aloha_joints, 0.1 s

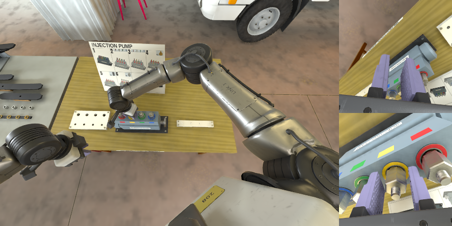R joints 82 12 -107 84 84 -71 127, 523 0 182, 0 0 -100, 80 60 0, 38. L joints 103 49 -111 124 90 -76 -17, 424 204 319, 0 0 -100, 100 -2 0, 20. Torso joints 446. Base. Camera 207 -33 790, 31 -22 -93, -57 -82 0
[1.790, 0.856, -1.939, 2.166, 1.575, -1.325, -0.304, 0.21, 1.433, 0.217, -1.864, 1.466, 1.467, -1.237, 2.219, 0.40, 0.446, 0.000, 0.000, 0.000]

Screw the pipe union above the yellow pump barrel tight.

[1.789, 0.856, -1.939, 2.167, 1.574, -1.324, -0.304, 0.21, 1.438, 0.215, -1.873, 1.467, 1.468, -1.232, 1.740, 0.40, 0.447, 0.000, 0.000, 0.000]
